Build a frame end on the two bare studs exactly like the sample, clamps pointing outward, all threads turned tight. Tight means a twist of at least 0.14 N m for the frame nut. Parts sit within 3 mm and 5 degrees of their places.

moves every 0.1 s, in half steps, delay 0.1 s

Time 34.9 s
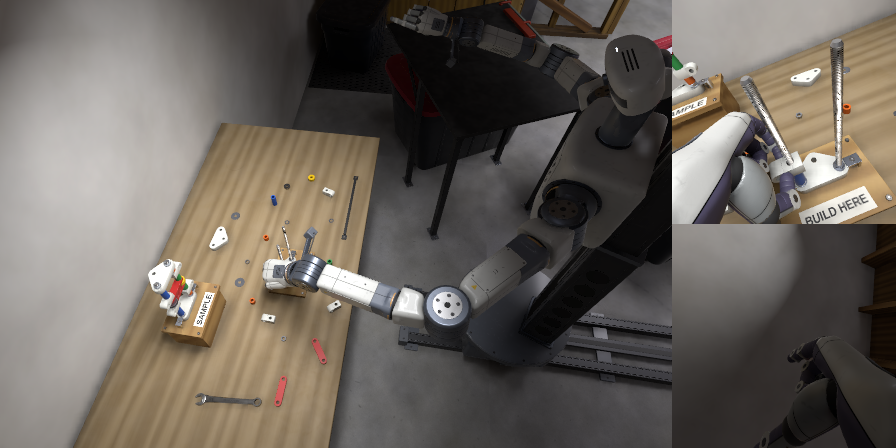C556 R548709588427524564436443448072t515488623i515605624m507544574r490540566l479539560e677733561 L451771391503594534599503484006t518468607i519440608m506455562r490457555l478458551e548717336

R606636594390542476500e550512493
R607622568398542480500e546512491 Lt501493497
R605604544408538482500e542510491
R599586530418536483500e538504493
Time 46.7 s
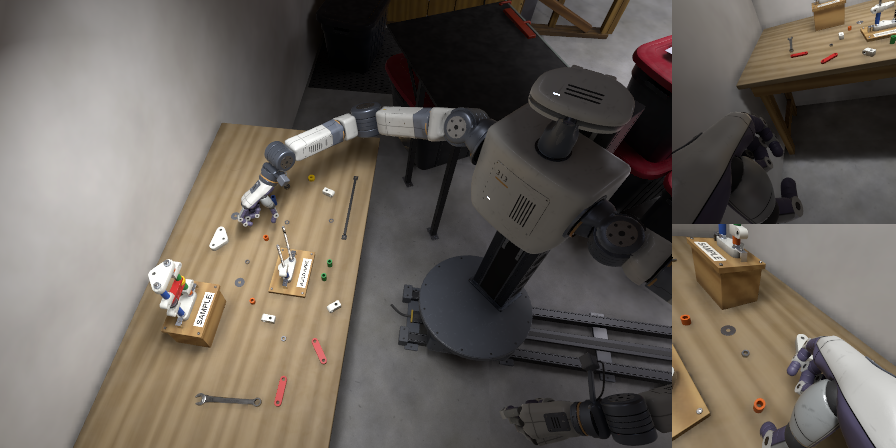C556 R430777435508593463406495465033t516512615i516575608m507544574r490540566l479539560e515742510 L588756297489594533597503523016t518474607i517432608m506456574r490460566l479461559e696706306

R500510498500500500500t501510491
Rt500504500
Rt500508498i501490497m500500498r500501498l500501498
Rt500503499i500499500m499500500r500501500l500501500
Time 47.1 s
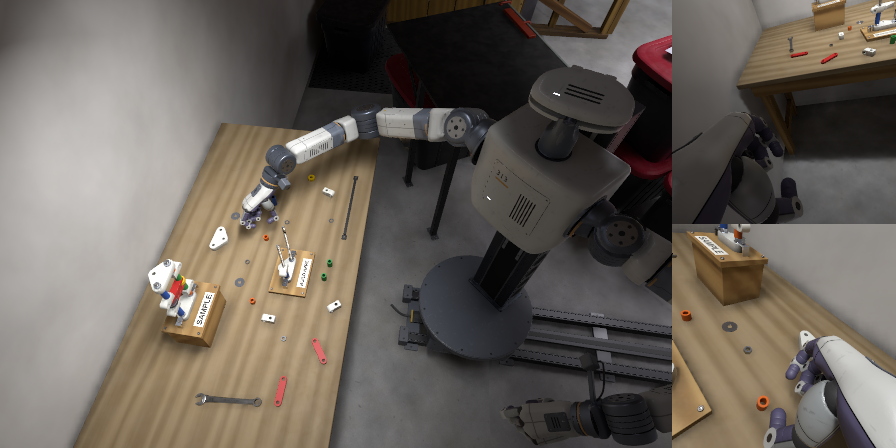C556 R430779434508593463406495465021t516520608i517568607m507544574r490540565l479539559e515743510 L588756297489594533597503523016t518474607i517432608m506456574r490460566l479461559e696706306

Rt501503499m500500501r500500501l500500501
R502504496i499503501l500499501
R504512490t501501500i500502500
R508528484t500501500i500501500
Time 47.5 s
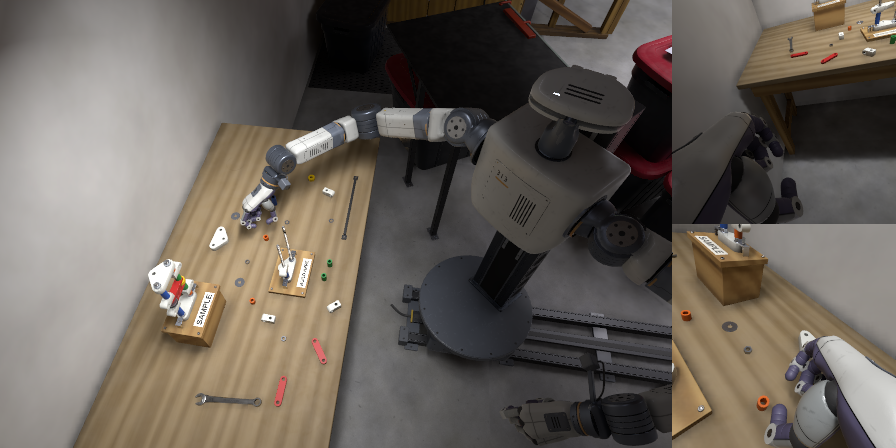C556 R430779434508593463406495465018t517524607i517568607m507544575r490540566l478539560e515744509 L588756297489594533597503523016t518474607i517432608m506456574r490460566l479461559e696706306

R510542482
R508550482
R504548486
R502536492
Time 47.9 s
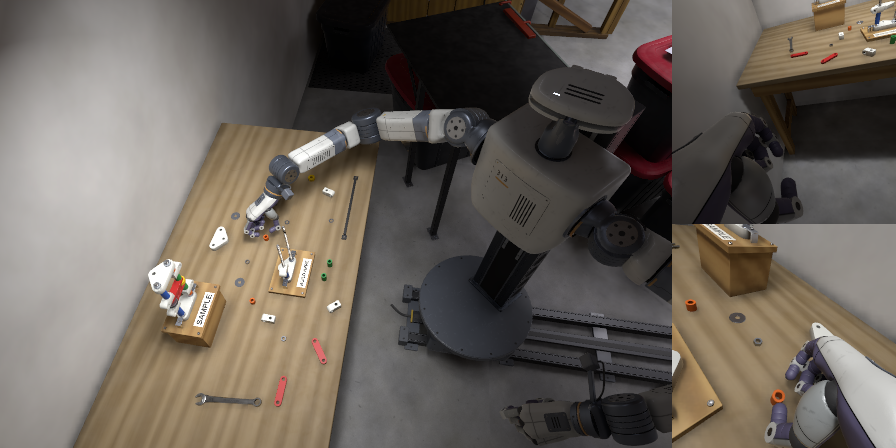C556 R432787430509593463406495465017t517524607i517569607m507544575r490540566l478539560e516747508 L588756297489594533597503523016t518474607i517432608m506456574r490460566l479461559e696706306

R502522498
R502510500
hold
hold
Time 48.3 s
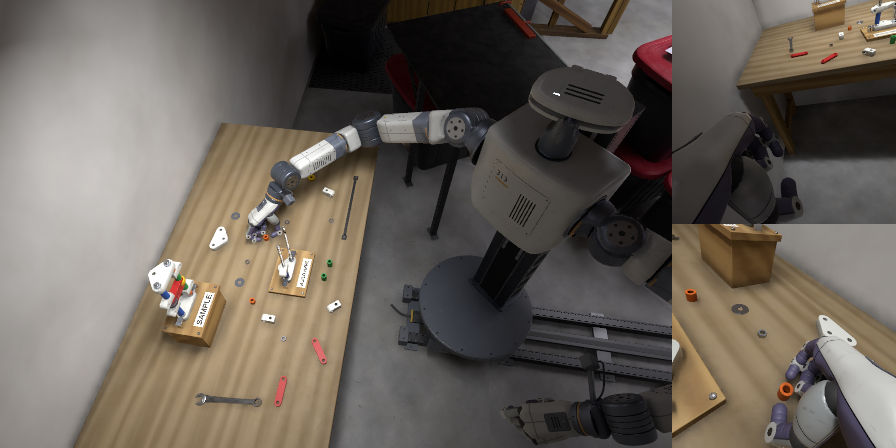C556 R432791430508593463406495465017t517524607i517569607m507544575r490540566l478539560e516749507 L588756297489594533597503523016t518474607i517432608m506456574r490460566l479461559e696706306

Rt500505500i500496501
hold
Ri500495500
Ri501494500
hold
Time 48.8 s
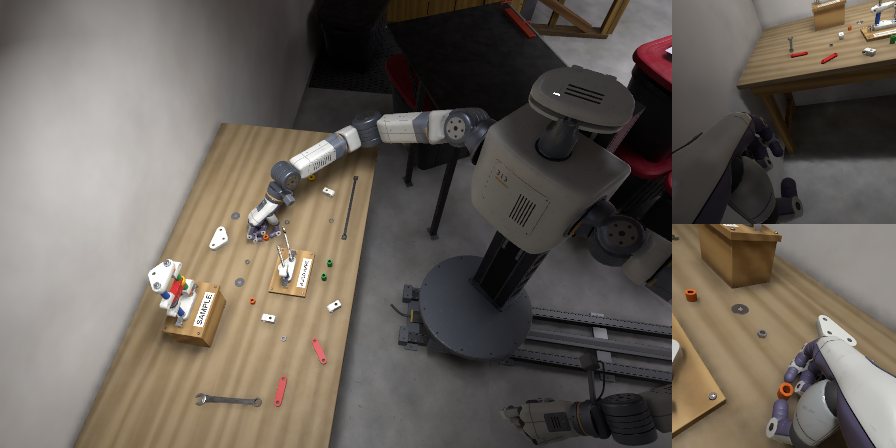C556 R432791430508593463406495465010t517529607i518564608m507544575r490540566l478539560e516749507 L588756297489594533597503523016t518474607i517432608m506456574r490460566l479461559e696706306

Rt501502500i501495500
Rt500503500i500495500
Rt500503500i500495500
Rt500499499i500499499
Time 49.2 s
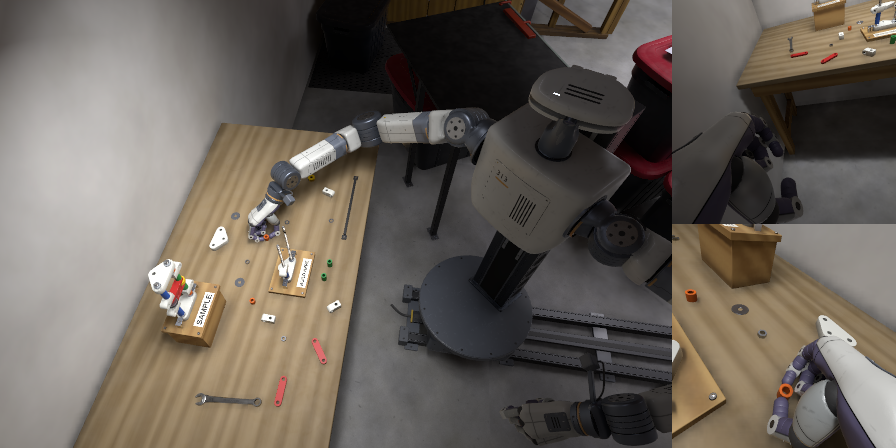C556 R432791430508593463406495465005t517531607i518559609m507544575r490540566l478539560e516749507 L588756297489594533597503523016t518474607i517432608m506456574r490460566l479461559e696706306

Rt501502498i501497497m500500499r500500499l501501499
Rt501505497i501495496m500500497r500500497l501500497
Rt501507497i501494497
R500498500m500500497r500500497l501500497
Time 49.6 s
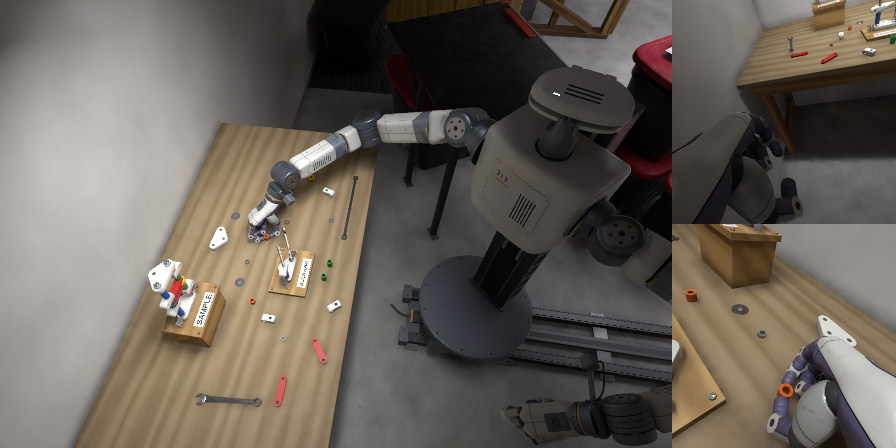C556 R432791430508593463406495465004t518532606i518559607m507544573r490540565l479539558e516749507 L588756297489594533597503523016t518474607i517432608m506456574r490460566l479461559e696706306

R500492500t499506497i501492497m500500497r500500497l501501497
R500480500m500500497r500500497
R502460500m500500497r500500497l500500498
R506440500t500506497m500500497r500500497l500500498
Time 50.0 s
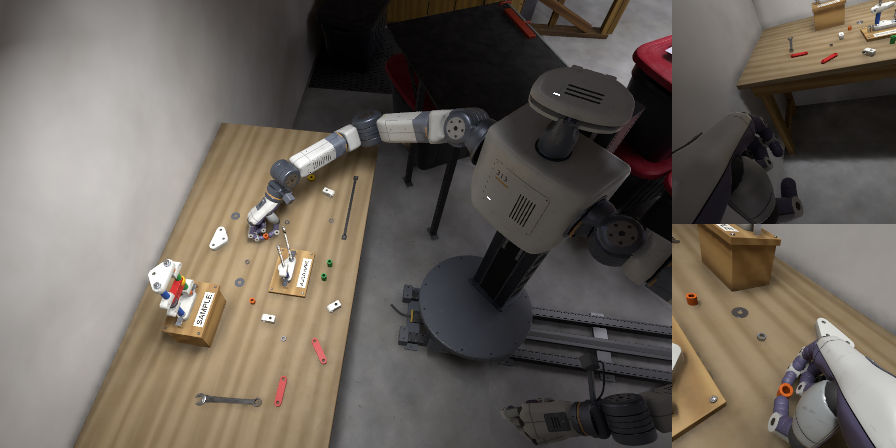C556 R432787430508593463406495465004t518532607i518559608m507544569r490540561l479540554e516747507 L588756297489594533597503523016t518474607i517432608m506456574r490460566l479461559e696706306

R514422490
R524412478m500500497r500501498l500501498
R531406469
R535406465m500500497r500501498
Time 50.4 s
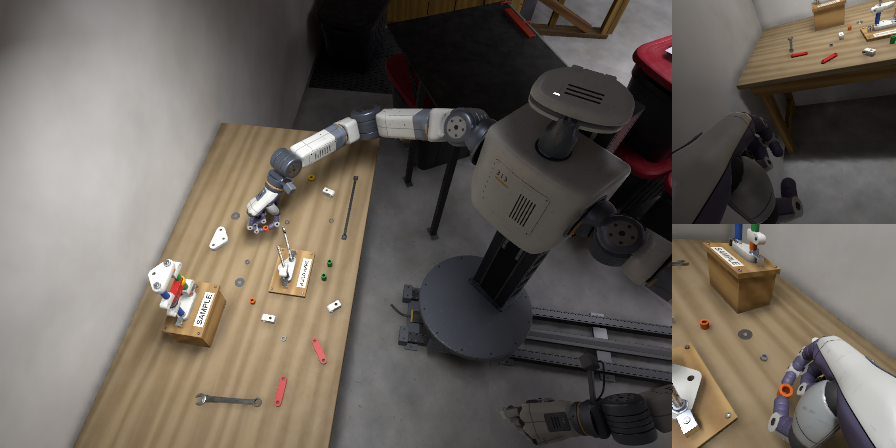C556 R436770426508593463406495465004t518532607i518559608m507544565r491540558l479540552e514742509 L588756297489594533597503523016t518474607i517432608m506456574r490460566l479461559e696706306

R537410463
R537408463m500501498r499501499l500501499
R535410463
R535408461
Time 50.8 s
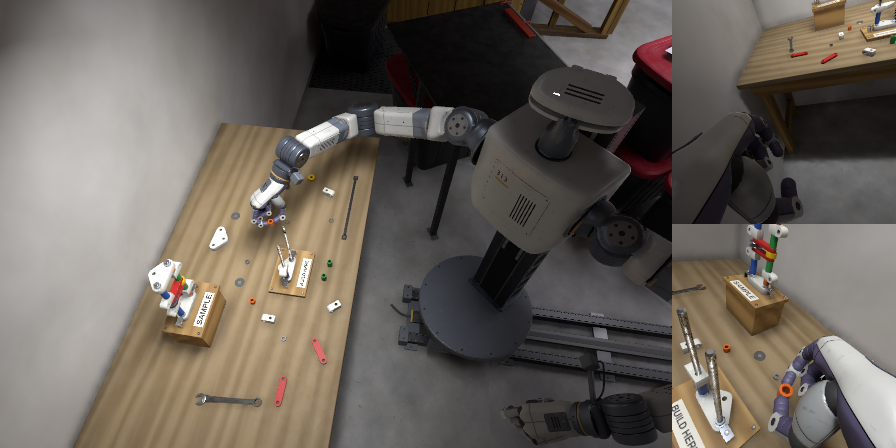C556 R443754420508593463406495466004t518532607i518559608m507545563r490541557l478541551e512739508 L588756297489594533597503523016t518474607i517432608m506456574r490460566l479461559e696706306

R535414463r500502499
R533424465e478478474
R531444469e482484476
R526464474
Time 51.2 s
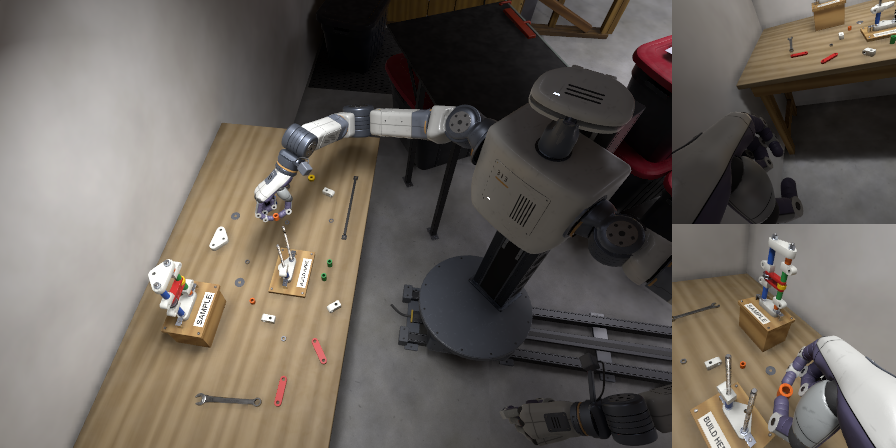C556 R450736412508593463406494466005t518532607i518559608m507545563r490543556l478542551e506734501 L588756297489594533597503523016t518474607i517432608m506456574r490460566l479461559e696706306

R516494484
R506506492
R502510498
R500504500
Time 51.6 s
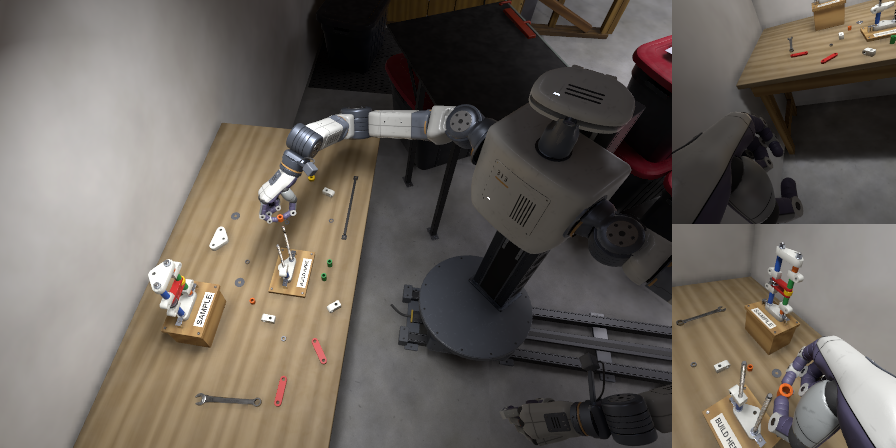C556 R453736410508593463406495465005t518532607i518559608m507545563r490543556l478542551e505735500 L588756297489594533597503523016t518474607i517432608m506456574r490460566l479461559e696706306

R500500500498500500500
hold
hold
R500502498
R502504494
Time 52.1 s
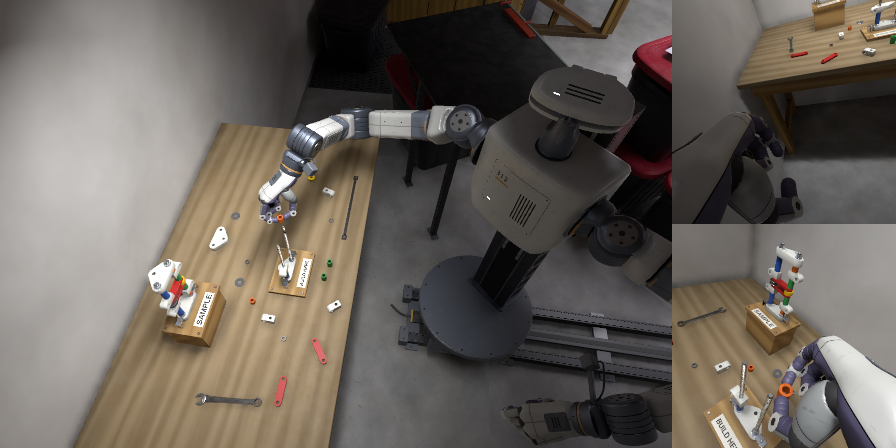C556 R453736410508592463406494465005t518532607i518559608m507545563r490543556l478542551e506735500 L588756297489594533597503523016t518474607i517432608m506456574r490460566l479461559e696706306

R504504490
R504504490
R504504490
R504506492
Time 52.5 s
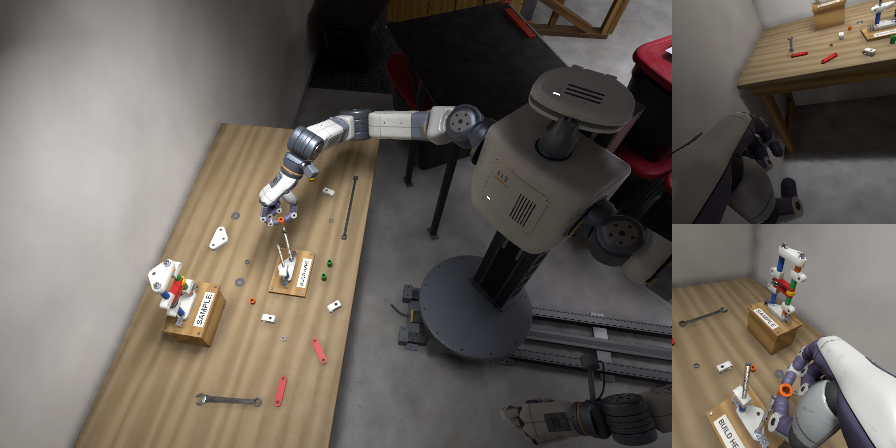C556 R453737408508592463406495465005t518532607i518559608m507545563r490543556l478542551e505736499 L588756297489594533597503523016t518474607i517432608m506456574r490460566l479461559e696706306

R502506494
R502506496
R502506496
R500506498
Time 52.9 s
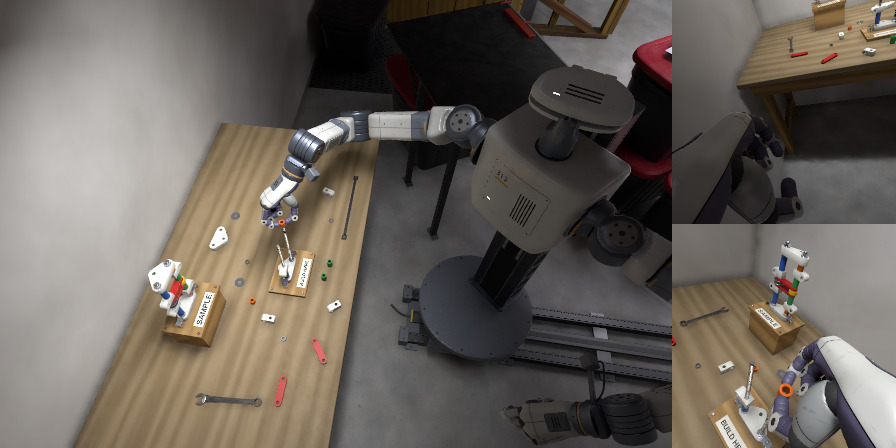C556 R454738407508592463406494466005t518532607i518559608m507545563r490543556l478542551e505737498 L588756297489594533597503523016t518474607i517432608m506456574r490460566l479461559e696706306

R500508500
R500508500
R500508500
R500506500
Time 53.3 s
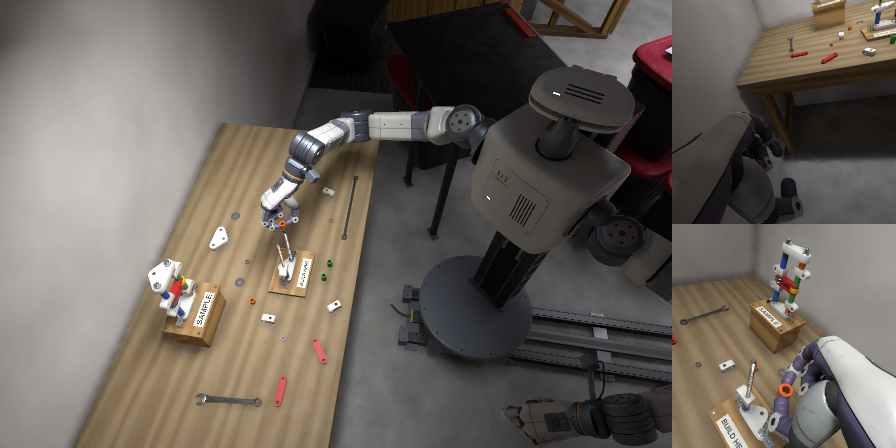C556 R454739407508592463406495465005t518532607i518559608m507545563r490543556l478542551e506737499 L588756297489594533597503523016t518474607i517432608m506456574r490460566l479461559e696706306

R500506500
R500504500
hold
hold
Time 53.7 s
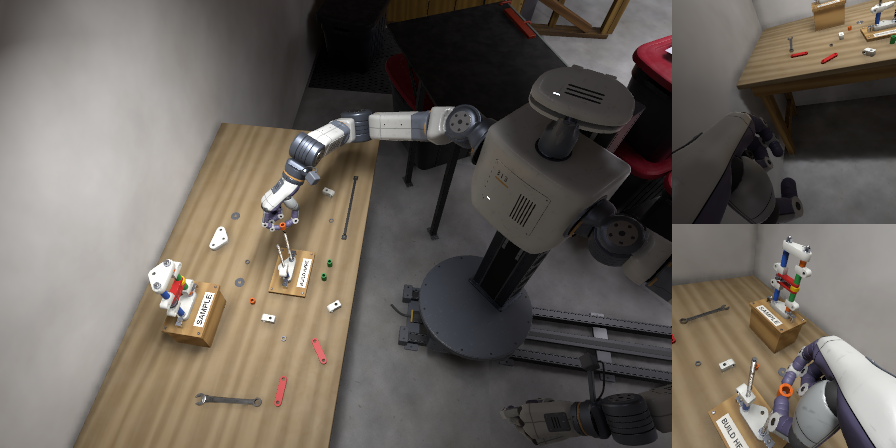C556 R454741407508592463406495465005t518532607i518559608m507545563r490543556l478542551e506737499 L588756297489594533597503523016t518474607i517432608m506456574r490460566l479461559e696706306

hold
R500514500
R500530500
R500556500502500500500
R500574500
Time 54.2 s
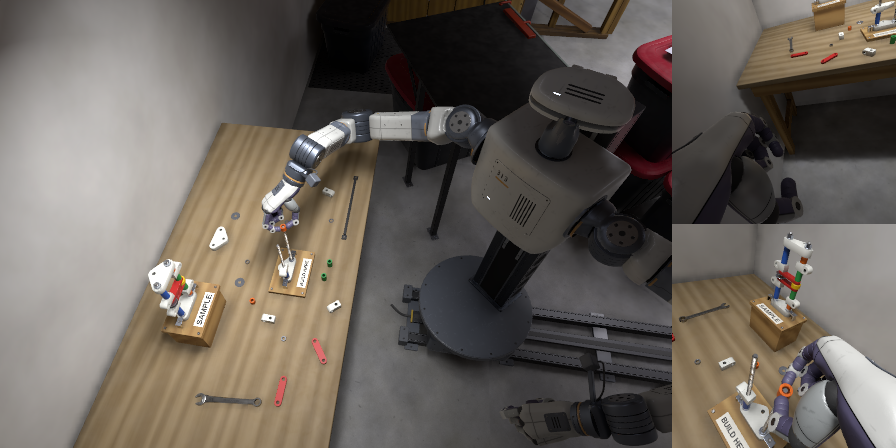C556 R454745407508592463406495465005t518532607i518559608m507545563r490543556l478542551e507739500 L588756297489594533597503523016t518474607i517432608m506456574r490460566l479461559e696706306

R500596500
R500608500
R500610500
R500606500
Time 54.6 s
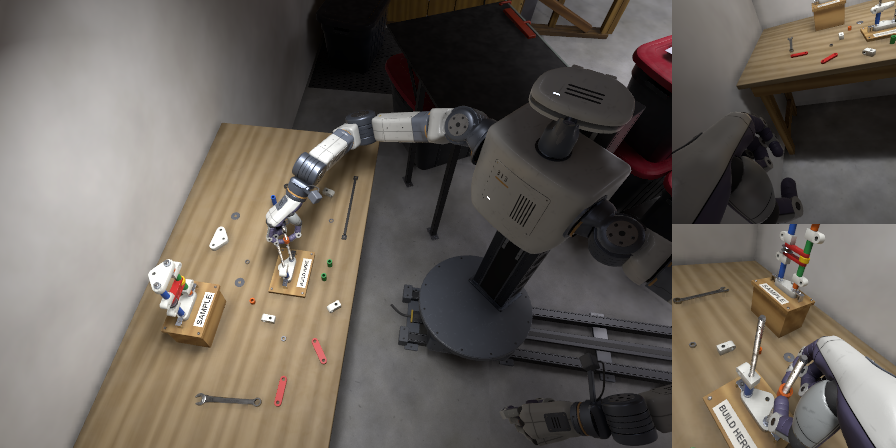C556 R454764407509593463406495465005t518532607i518559608m507545563r490543556l478542551e512746503 L588756297489594533597503523016t518474607i517432608m506456574r490460566l479461559e696706306

R500588500
R500566500
R500540500
R500522500
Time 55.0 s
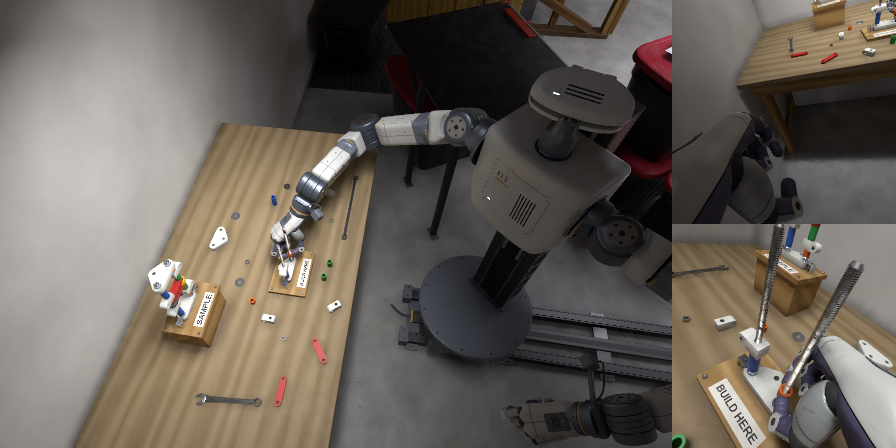C556 R454780407508593463406495465005t518532607i518559608m507545563r490543556l478542551e515750504 L588756297489594533597503523016t518474607i517432608m506456574r490460566l479461559e696706306

hold
hold
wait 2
R500500500
Rt500503499i501496498
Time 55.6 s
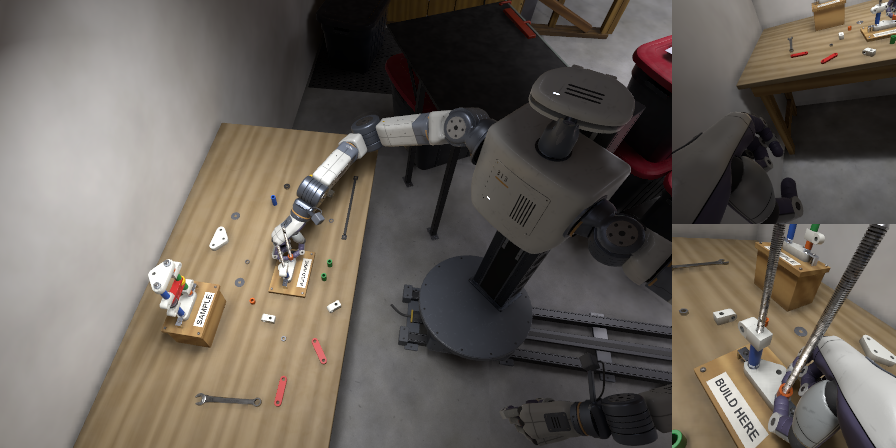C556 R454782407508593463406495465005t518532607i518559608m507545563r490543556l478542551e516751504 L588756297489594533597503523016t518474607i517432608m506456574r490460566l479461559e696706306

Rt499500500i500499500
Rt500498500i500502500
Rt500495501i499504500
Rt499489499i499512499m500499503r500499502l500499501
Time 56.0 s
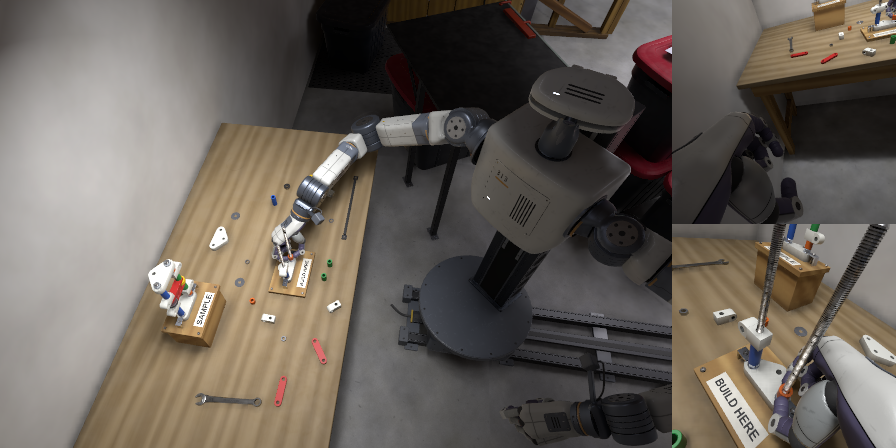C556 R454782407508593463406495465008t518530607i518561609m507545563r490543556l478542551e516751504 L588756297489594533597503523016t518474607i517432608m506456574r490460566l479461559e696706306

Rt498483501i498519499m500499507r500497503l501497503
Rt498489501i498515499m500498507r500498506l500498505
Rt499495500i499507500m500499507r500499504
Ri500501500m499500505r500500503l500500502
